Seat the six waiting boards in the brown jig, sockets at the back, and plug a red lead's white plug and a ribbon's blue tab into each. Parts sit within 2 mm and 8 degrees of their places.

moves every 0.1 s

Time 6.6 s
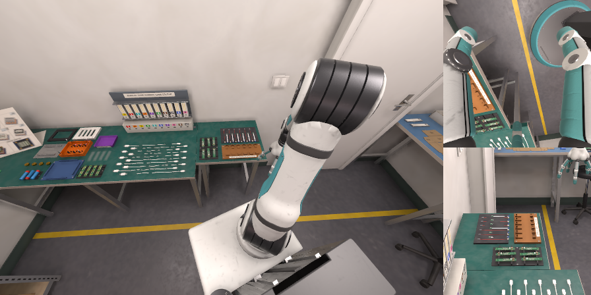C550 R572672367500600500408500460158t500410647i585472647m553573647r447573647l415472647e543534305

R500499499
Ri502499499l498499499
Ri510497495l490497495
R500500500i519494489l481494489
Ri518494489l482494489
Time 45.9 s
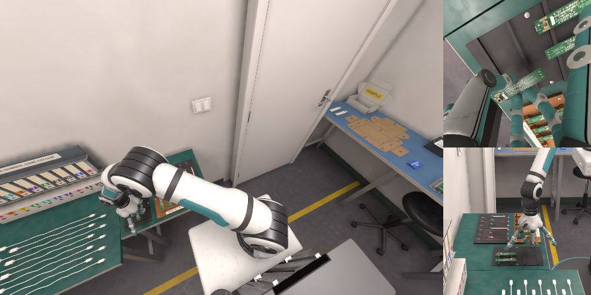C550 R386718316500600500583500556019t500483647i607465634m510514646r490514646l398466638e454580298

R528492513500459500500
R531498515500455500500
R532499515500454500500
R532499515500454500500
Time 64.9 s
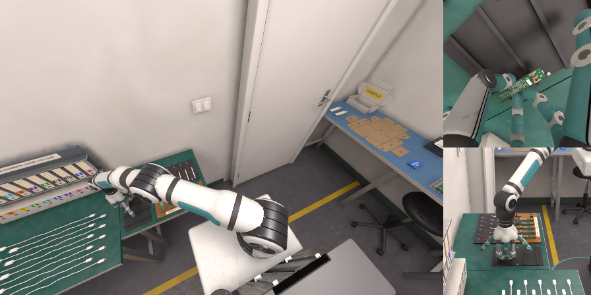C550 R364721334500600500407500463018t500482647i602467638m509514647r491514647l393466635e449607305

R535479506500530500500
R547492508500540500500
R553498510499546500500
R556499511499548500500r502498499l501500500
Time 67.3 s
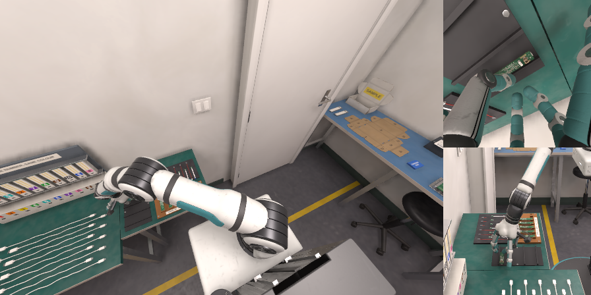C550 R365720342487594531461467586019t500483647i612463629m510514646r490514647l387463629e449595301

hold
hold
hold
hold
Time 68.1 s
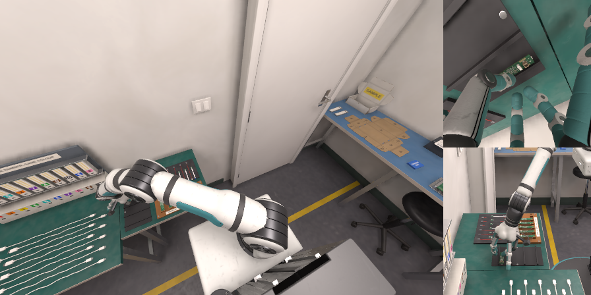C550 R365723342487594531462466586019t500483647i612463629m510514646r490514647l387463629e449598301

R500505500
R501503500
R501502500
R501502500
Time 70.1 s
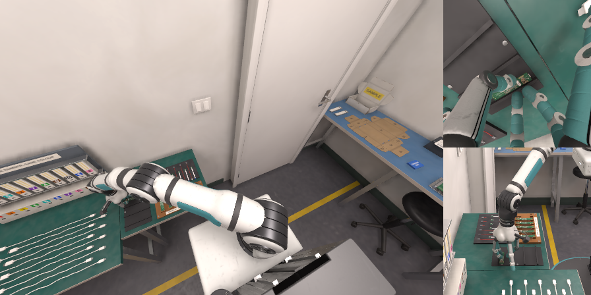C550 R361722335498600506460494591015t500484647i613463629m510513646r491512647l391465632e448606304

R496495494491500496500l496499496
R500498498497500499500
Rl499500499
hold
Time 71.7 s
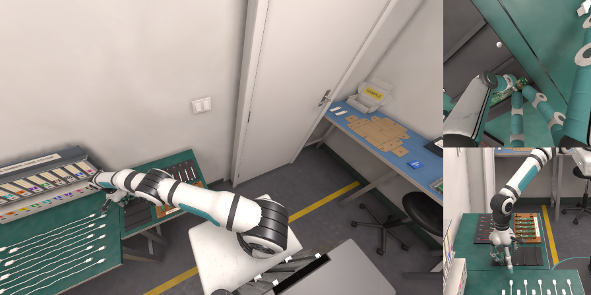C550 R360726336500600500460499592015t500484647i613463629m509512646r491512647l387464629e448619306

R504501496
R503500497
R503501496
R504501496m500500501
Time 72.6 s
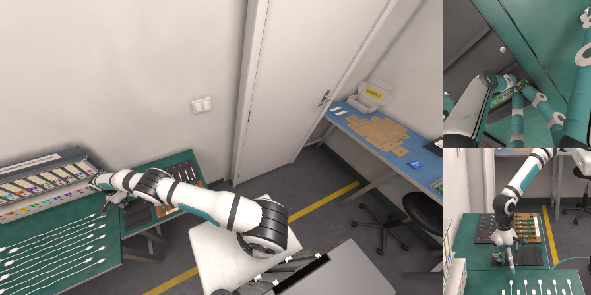C550 R361726334499600501460499592017t500484647i613463629m510513647r491514647l387464629e447616305

hold
R503499499
R502497501r500497499
R502496503
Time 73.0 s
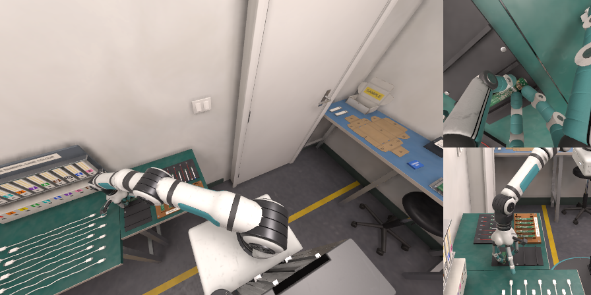C550 R361726335500600501460499592014t500484647i613463629m508512647r490512646l387464629e448616306

R503497505r501500500
R503499504m501500500
R503500502
Rr500501500
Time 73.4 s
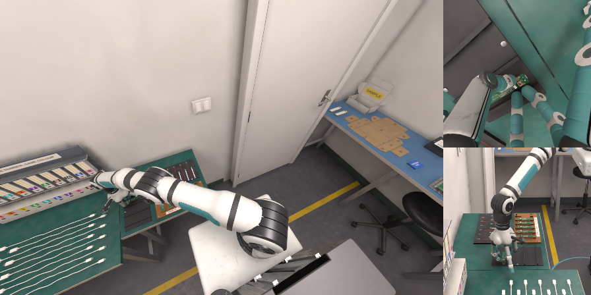C550 R362726336500600500460500592014t500484647i613463629m509512647r491512646l387464629e448616306

R502499499
R503499498
R503499497
R502498497
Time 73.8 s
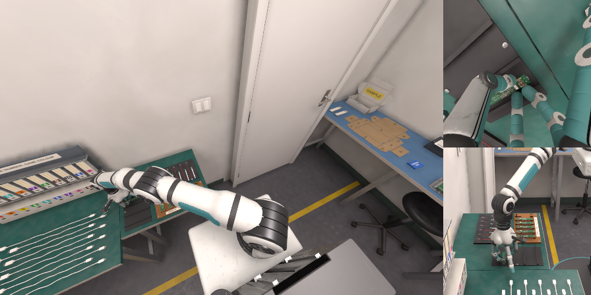C550 R362726335500600500460500592015t500484647i613463629m509512647r491513646l387464629e448615306

R503499497
R503499496
hold
R502498498
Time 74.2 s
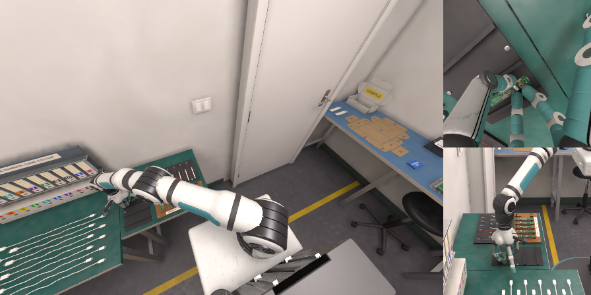C550 R362726334500600500460500592015t500484647i613463629m509512647r491513646l387464629e448614306

hold
hold
hold
R500499500500498500500
R499499501500496500500
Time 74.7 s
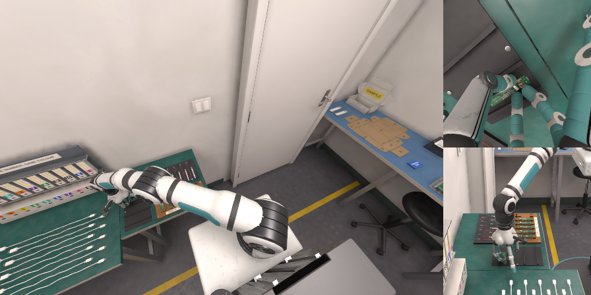C550 R362726334500600500459500591015t500484647i613463629m509512647r491513646l387464629e448614306

R500499501500497500500
R500500501500498500500
R500500500
R501500499
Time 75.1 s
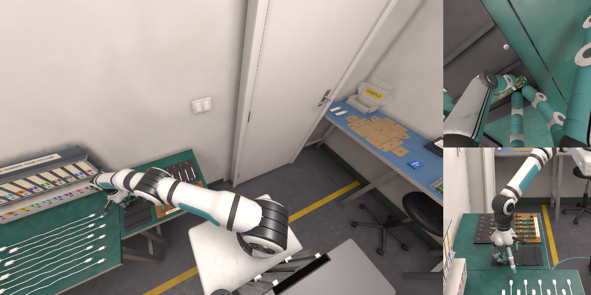C550 R361727335500600500456500590015t500484647i613463629m509512647r491513646l387464629e448617306

hold
Rt500504500m498497500r502498500
Rt500505500m497496500r502496500
Rt500505500m497496500r502496500
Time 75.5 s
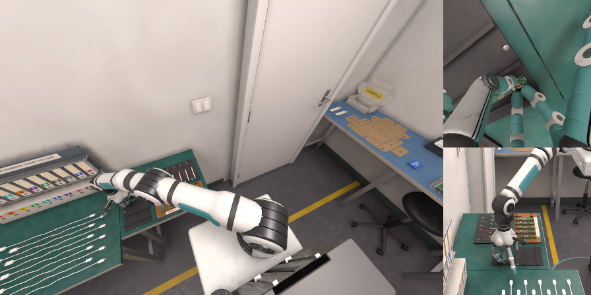C550 R361727335500600500456500590011t500487647i613463629m508511647r492511647l387464629e448617306

Rt500501500m496495500r500499500
Rm496494499r500500499
Rt500505497i499500501m498497497r502497498l501500501
Rt500507497i496501504m497496496r503495498l505501504
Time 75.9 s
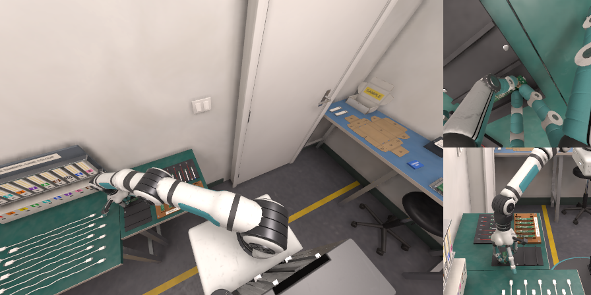C550 R361727335500600500456500590009t500487648i613463629m506509649r492511647l387464629e448617306

Rt500507497i494502505l506502505
Rt500505498i494502505l506502505
R501499500t500504498i495502504l506502505
Ri494502504l506502505
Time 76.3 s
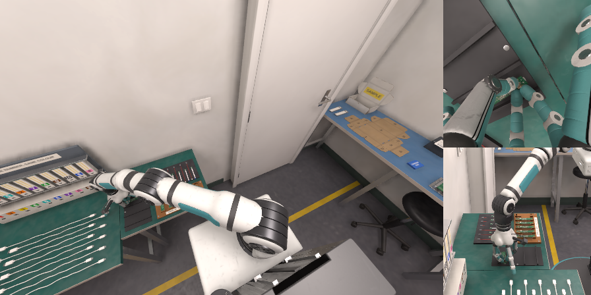C550 R361727335500600500456500590006t500490647i607465635m507510648r493508646l393465634e448617306

Ri494502504r502498499l506502504
Ri494502504
R501498499i496501503m497494496l503501502
R501497499i497501502l503501502
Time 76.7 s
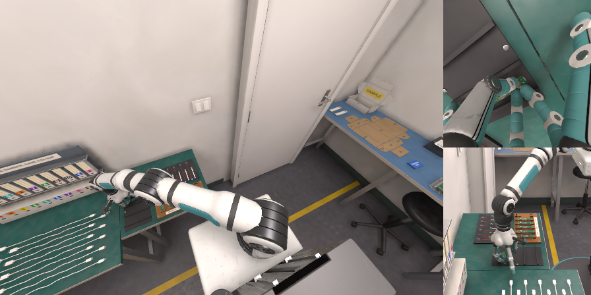C550 R361727335500600500456500590006t500490647i599468640m507510648r494508646l400468639e448617306

R502496499
R502495499
R502494500
R501493500
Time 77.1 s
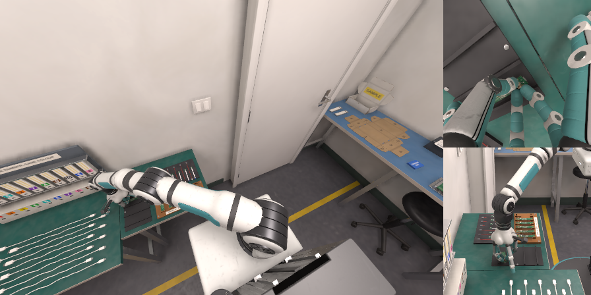C550 R361725335500600500456500590006t500490647i598468641m508510648r494508646l402468641e448615306

R501492499
R502492499
R502494499
hold
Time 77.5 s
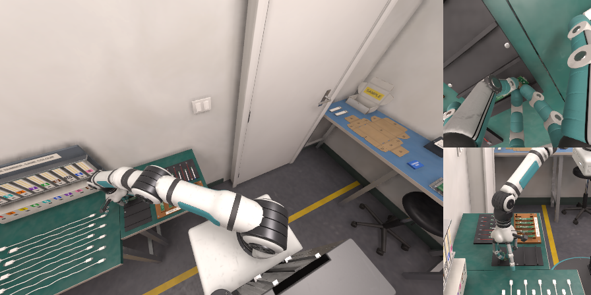C550 R361723335500600500456500590005t500490647i598468641m508509647r494508646l402468641e448613306

hold
R505498495500490500500
R509498489500480500500
R510498487500477500500
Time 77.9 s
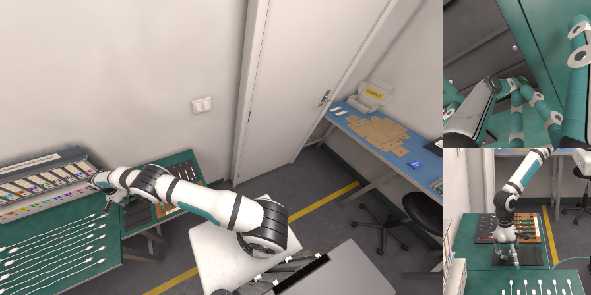C550 R363722332500600500443500582005t500490647i598468641m508509647r494508646l402468641e448609305

R510499488500477500500
R511499489500477500500t500502499m495495497
R513499490500477500500
R514498492500477500500
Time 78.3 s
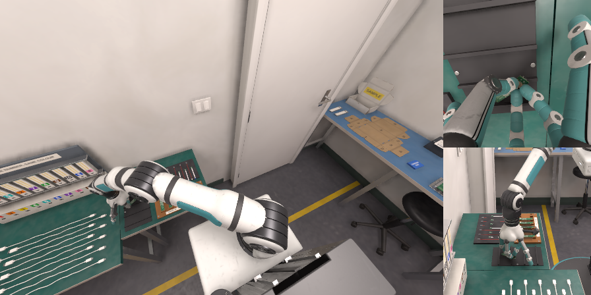C550 R367723328500600500417500556005t500490647i598468641m507509647r494508646l402468641e448602303

R514498493499477500500
R514498493499477500500
R514499494500477500500
R515499495500477500500
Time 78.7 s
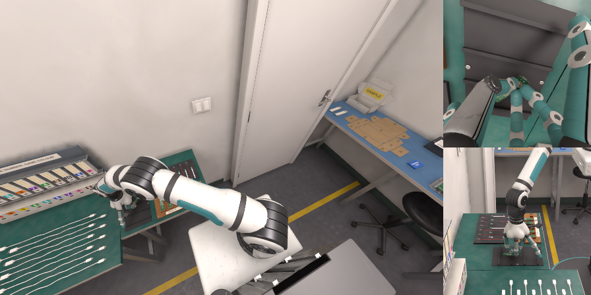C550 R372722325500600500404500528005t500490647i598468641m507509647r493507646l402468641e450595302

R516499497500477500500
R516498499500477500500
R516499500500477500500
R515499501500477500500
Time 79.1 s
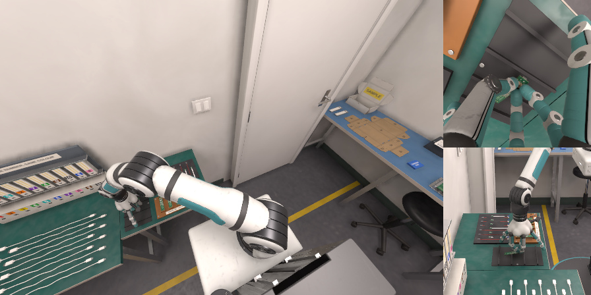C550 R379722324500600500401500488005t500490647i598468641m507509647r493507646l402468641e451590303

R515499501500478500500
R513500500500482500500
R510501497500488500500t500505497m497496497r502499498
R507502495500494500500
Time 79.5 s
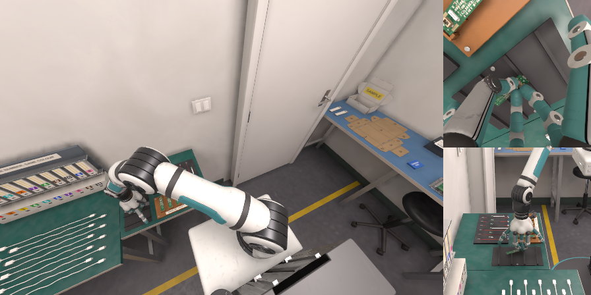C550 R385723324500600500408499461005t500490647i598468641m507509648r494507646l402468641e453587303

R505502494
R503502495
R502501496t500501500
R502501497t500497502i515495488m499500500r500503502l485495488
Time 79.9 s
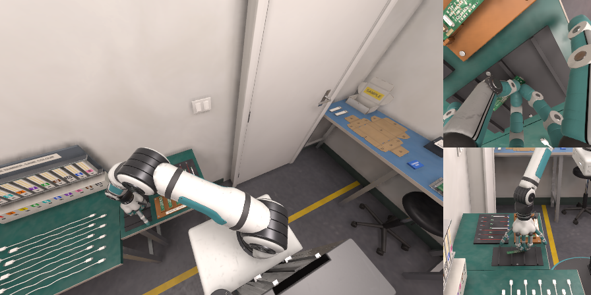C550 R386724322500600500408500460001t500493644i598468641m507507646r494506645l402468641e452586302

Rt500501502m496497501r502500502
hold
Rt500502501m495495501r503498501
R501499500t500501500m495495500r504496502
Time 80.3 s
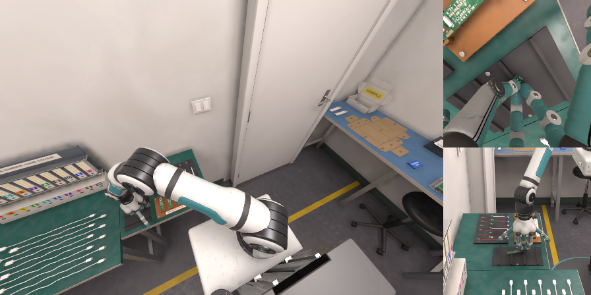C550 R385724322500600500408500460000t500494646i611464630m507507649r494507647l388464630e452586302

Rt500503498i500500501m494494497r503497498l501500501
Rt500506497i498501502m492493496r504497496l503501503
Ri494502505l504501504
Ri493502506l506502505
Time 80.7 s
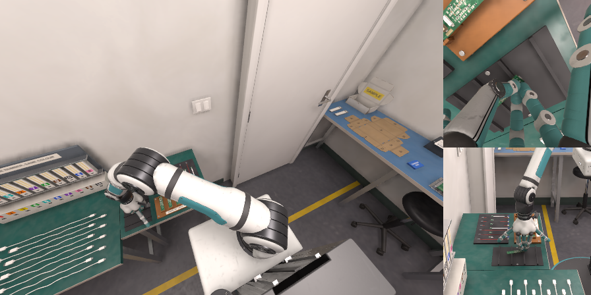C550 R386724322500600500408500460000t500494647i611464631m505505650r495506647l389464631e452586302

Rt500504497i499500501m494494496r503497497
R501496500t500498499i504499497m498499498r500501498l501500501
R500493501500499500500t500489500i507498494m506510500r496508499l495499496
R498493504500495500500t500485500i507498494m508514498r494511500l494498495
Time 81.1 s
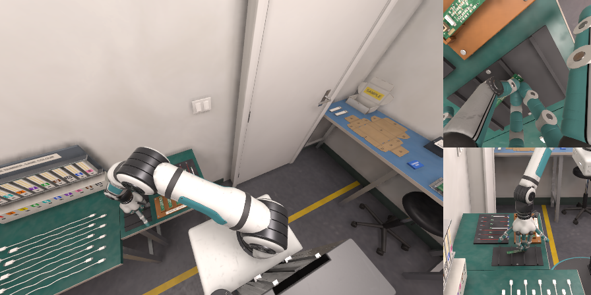C550 R385722322500600499409500459003t500491646i608465634m506506650r493508646l392465633e453585302

R496495508500492500500i504499496m509515499
R495497510501490500500t500493500i503499497m504507497r496506501
R494498510501490500500
R494498509500490500500l499500499
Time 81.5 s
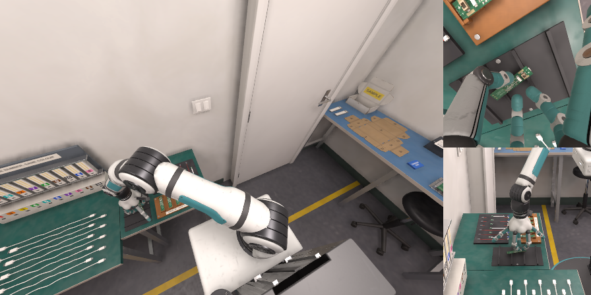C550 R383721326500600500415500447027t500478646i612464630m513518647r488517647l388463630e453587304

R494498508500491501500
R498499504500495501500
R501499501
R501498500
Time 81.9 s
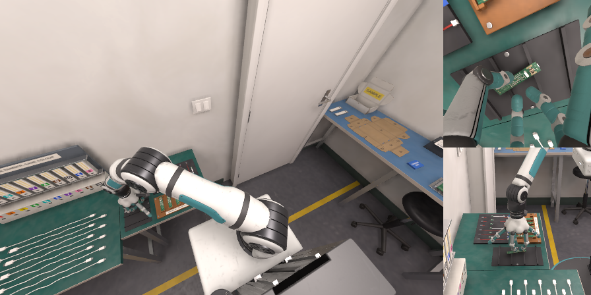C550 R381721329500600500420500440028t500478646i612464630m513518646r487517647l387463629e452589305

hold
hold
R501507500500499500500
R501515500
R501515499
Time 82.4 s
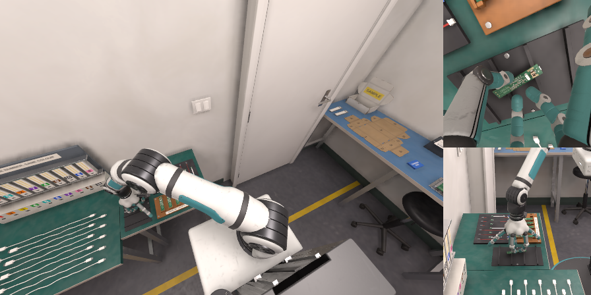C550 R381725329500600500421500439028t500478646i612464630m513518646r487518647l387463629e451592305

R502509499
R502503499
R501500500
Rt500501500m499499500r501498500
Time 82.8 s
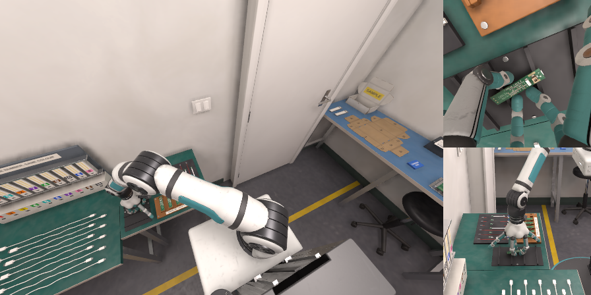C550 R381727329500600500421500439027t500478646i612464630m513518646r488517647l387463629e451594305

Rt500505500m497496500r503496500
hold
Rt500505500m497496500r503496500
Rt500499500m497496500r503495500
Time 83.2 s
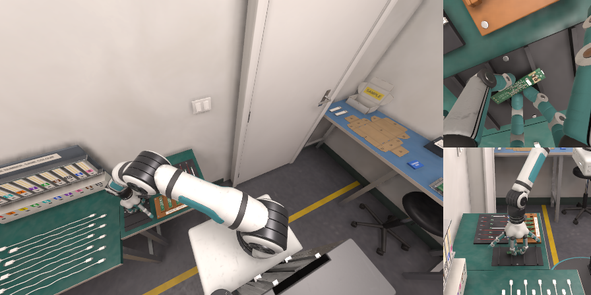C550 R381727329499600500421500439019t500482647i612464630m510514647r490514647l387463629e451594305

Rt500502499m499498499r501498499l501500501
R502500499t500504498i496501504m499498498r501498498l504501504
Rt500507497i494502505m499498498r501498498l506502505
Rt500505498l506502505
